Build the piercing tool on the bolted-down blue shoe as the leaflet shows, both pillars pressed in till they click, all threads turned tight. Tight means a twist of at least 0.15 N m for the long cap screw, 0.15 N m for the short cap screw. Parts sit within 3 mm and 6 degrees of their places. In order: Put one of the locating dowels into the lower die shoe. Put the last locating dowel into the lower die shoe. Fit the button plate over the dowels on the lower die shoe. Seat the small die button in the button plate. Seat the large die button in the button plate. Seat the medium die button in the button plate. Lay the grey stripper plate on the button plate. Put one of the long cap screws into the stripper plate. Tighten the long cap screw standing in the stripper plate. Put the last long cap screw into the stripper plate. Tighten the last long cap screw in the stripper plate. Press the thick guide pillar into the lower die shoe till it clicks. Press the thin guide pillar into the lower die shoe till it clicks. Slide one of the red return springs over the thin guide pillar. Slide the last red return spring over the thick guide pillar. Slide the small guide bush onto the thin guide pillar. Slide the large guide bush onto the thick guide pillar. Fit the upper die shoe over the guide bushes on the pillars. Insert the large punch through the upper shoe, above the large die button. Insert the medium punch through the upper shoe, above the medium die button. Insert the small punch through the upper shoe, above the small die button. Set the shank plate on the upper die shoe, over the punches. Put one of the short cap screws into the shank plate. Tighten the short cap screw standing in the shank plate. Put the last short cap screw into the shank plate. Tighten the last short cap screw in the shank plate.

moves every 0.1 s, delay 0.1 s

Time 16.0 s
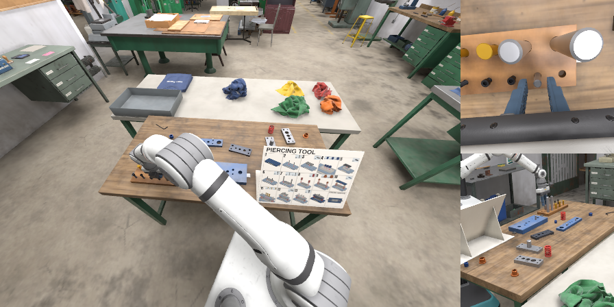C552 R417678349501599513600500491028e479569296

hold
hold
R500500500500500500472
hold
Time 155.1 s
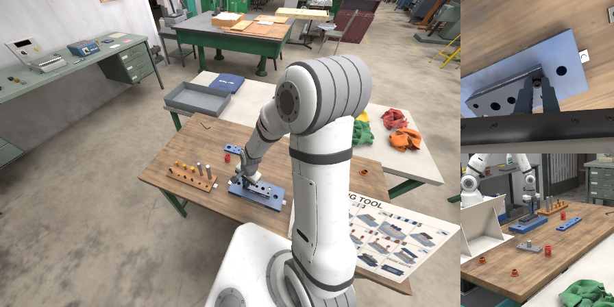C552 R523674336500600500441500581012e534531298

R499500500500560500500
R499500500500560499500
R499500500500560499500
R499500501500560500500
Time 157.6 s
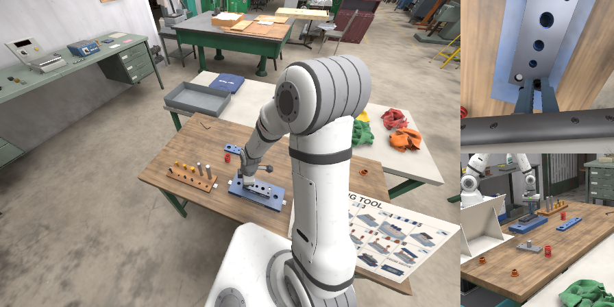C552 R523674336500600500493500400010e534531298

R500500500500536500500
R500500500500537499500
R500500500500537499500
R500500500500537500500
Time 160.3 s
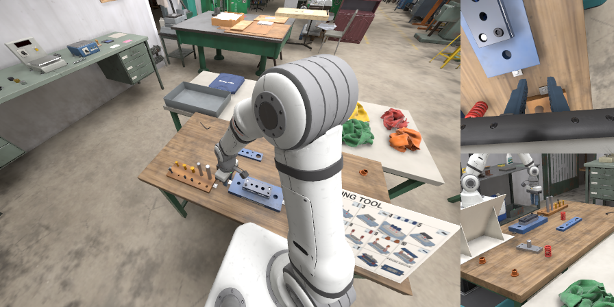C552 R494665335501600500456500410029e520531291

R446505506499467501500
R447505510500467501500
R447504513500468501500
R448504516500468501500
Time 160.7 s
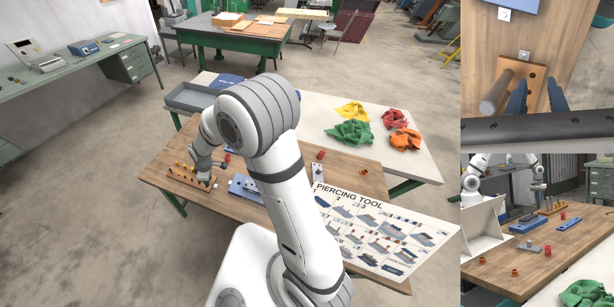C552 R471667338501600500504500400029e507539294

R449505518500467501500
R450505520500467501500
R450504522500467501500
R450504523500467501500
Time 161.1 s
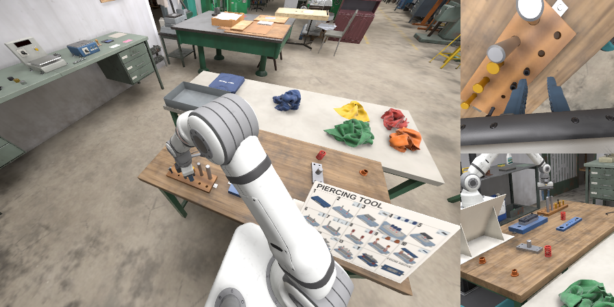C552 R449669346500600500551500414029e496550298

R451505524500468500500
R454505524500469500500
R458504522500471501500
R469502517500479501500
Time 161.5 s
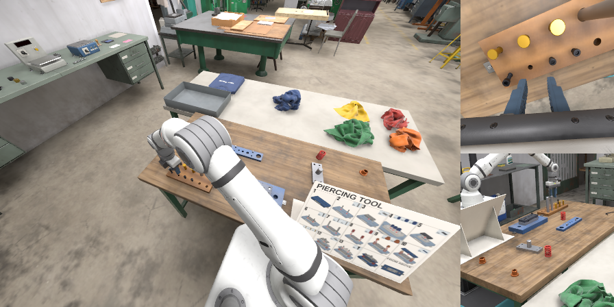C552 R428671356501600500584499447029e486567303

R480501511500487501500
R491500505500493501500
hold
hold
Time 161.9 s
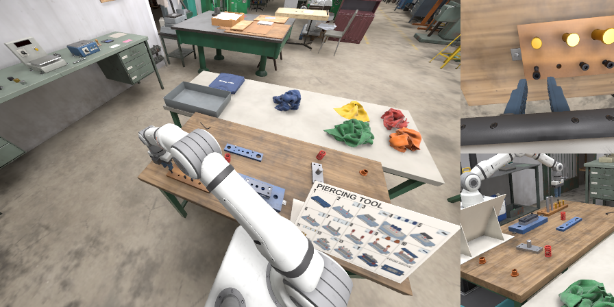C552 R421671360500600500593500463029e483573305

hold
hold
R500507502
R500514502501501500500
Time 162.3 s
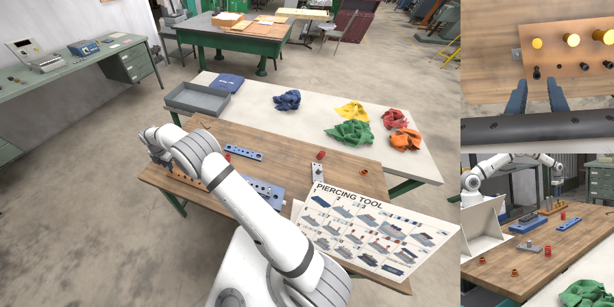C552 R421672361500600500593500462029e483573305

R501517502
R500513500
R501508500
R500503500
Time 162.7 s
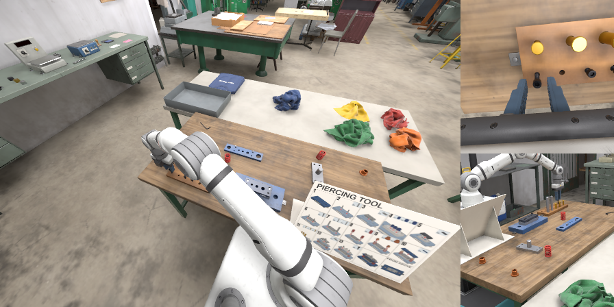C552 R421678361500600500592500462029e482576306

hold
R500499500500500500471
hold
hold
hold
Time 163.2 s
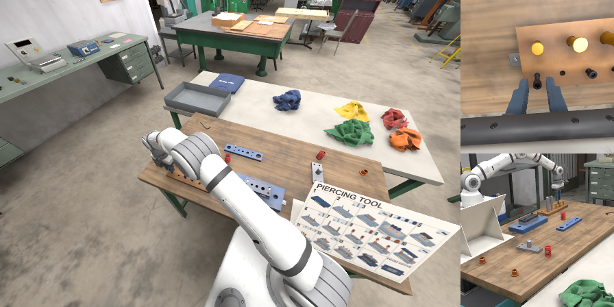C552 R421678361500600500592500462016e482576306

hold
hold
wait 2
R500490500
R501480499500499500500
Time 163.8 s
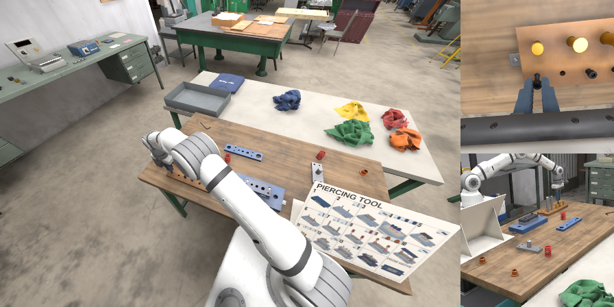C552 R421678361500600500592500462011e482576305

R508472495500495500500
R518470490499489500500
R531474484499482500500
R542483478500476500500
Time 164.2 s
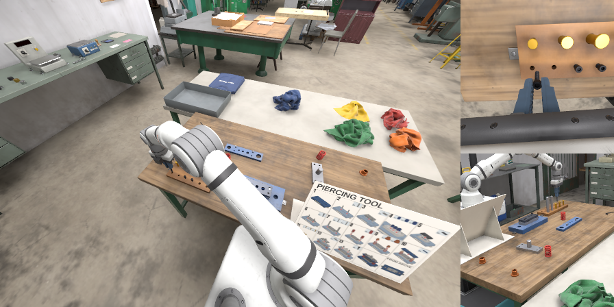C552 R426666358500600500596500473011e488562302

R548490474500474500500
R549493474499473499500
R548496474499473499500
R548497475500473499500
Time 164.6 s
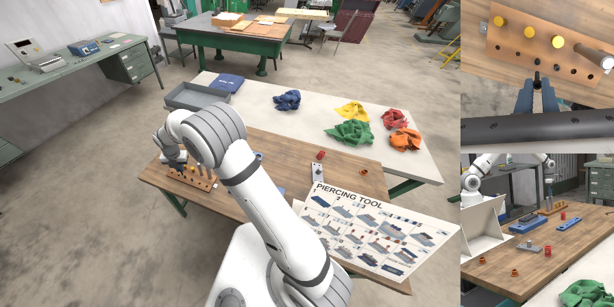C552 R446662347500600500599500511011e499545295

R549496476500473500500
R550496477499473500500
R551496479499473499500
R551496481500473499500
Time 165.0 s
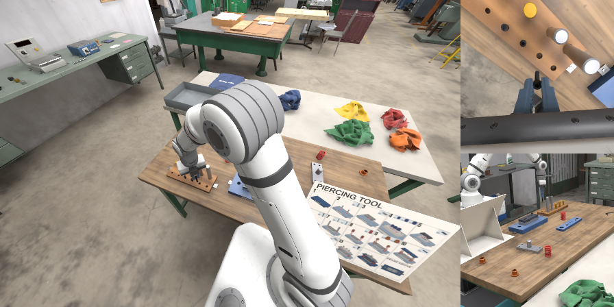C552 R467661337499600500587500549011e511534289

R552496484500473500500
R553496486499473500500
R553496488499473500500
R553497490500473499500
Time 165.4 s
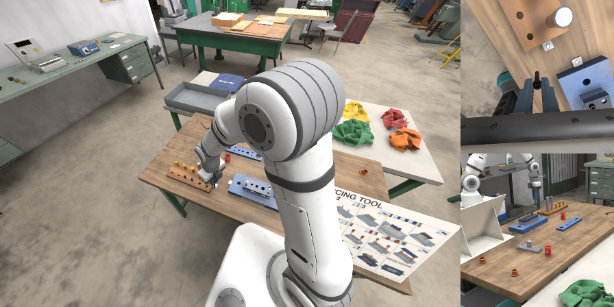C552 R490660330499600500561500579011e524526284

R554497492500472499500
R554496494500472500500
R555496496500473500500
R555496497500473499500
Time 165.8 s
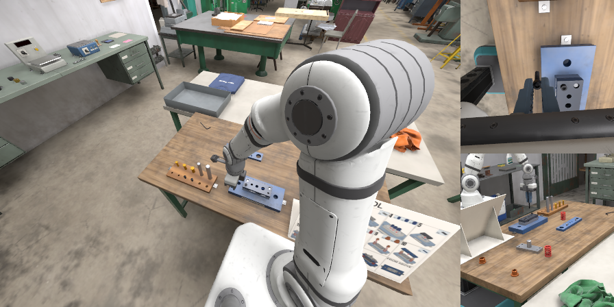C552 R513658327499600500524500597011e536521280

R554497498500473499500
R554498498500473500500
R552501498500474500500
R547505498500476499500
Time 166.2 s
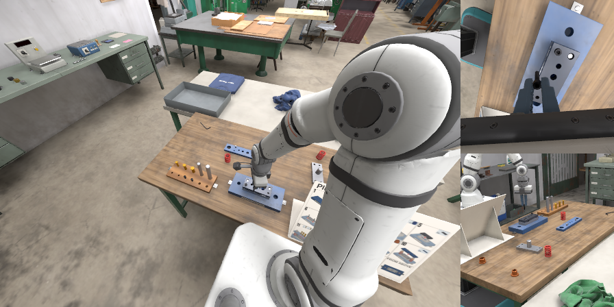C552 R536657326499600500485500599011e546519278

R533508500500482499500
R518510500500488499500
R507507501500494499500
R502502501500498500500
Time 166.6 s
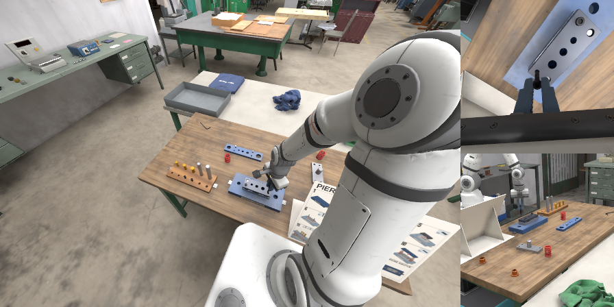C552 R548661325500600500462500593011e550521281

hold
hold
hold
R500503500
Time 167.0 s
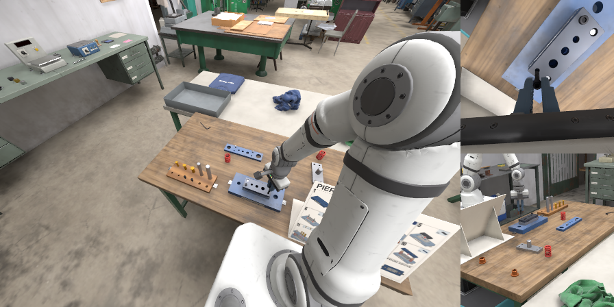C552 R549661325500600500462500592011e550521281

R500505500
R500506500
R500505500501500499500
R500505500
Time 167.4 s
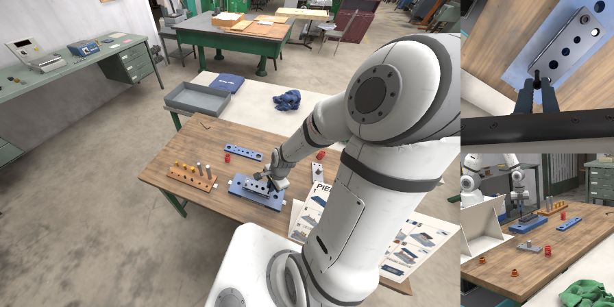C552 R549663325500600500462500592011e550522283

R500506500
R500506500
R501506500
R500505500
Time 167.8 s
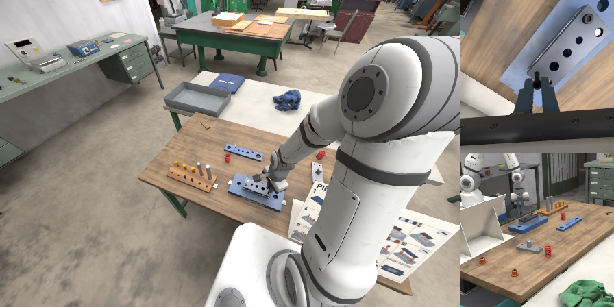C552 R549666325501600501462500592011e550523286

R500505500
R500505500
R500506500
R500506500
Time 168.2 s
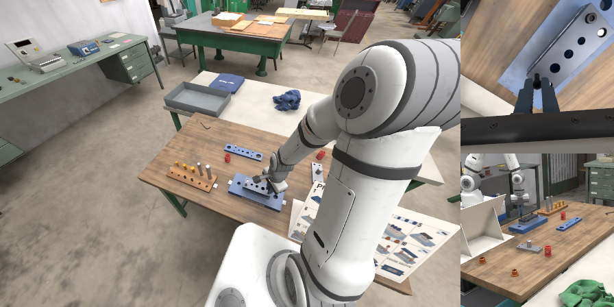C552 R549668325501600501462500592011e550524289

R500505500
R500505500
R500506500
R500506500
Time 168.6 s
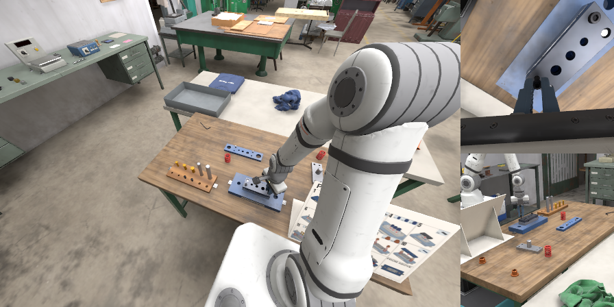C552 R549671325501600501462500592011e550526292

R500505500
R500505500
R500505500
hold
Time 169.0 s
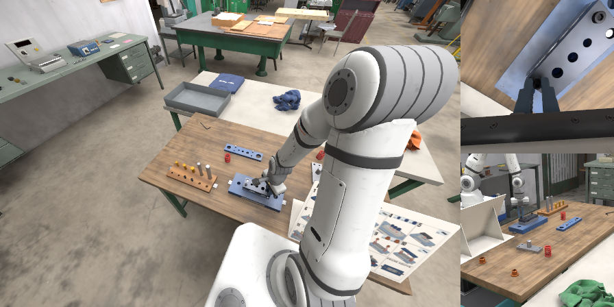C552 R549673325501600501462500592011e549527294

R500500501
hold
hold
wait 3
R500500501500524500500
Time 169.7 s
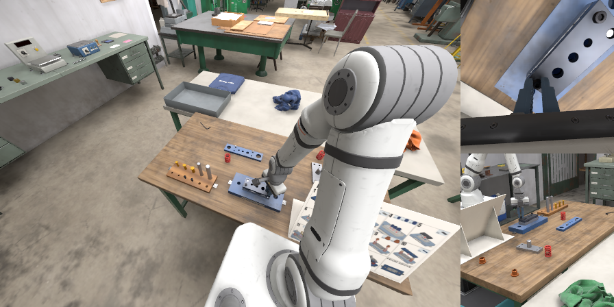C552 R549673325501600501462500592011e550527294

R500501502500548500500
R500501502500558500500
R500501502500559499500
R500501502500559499500
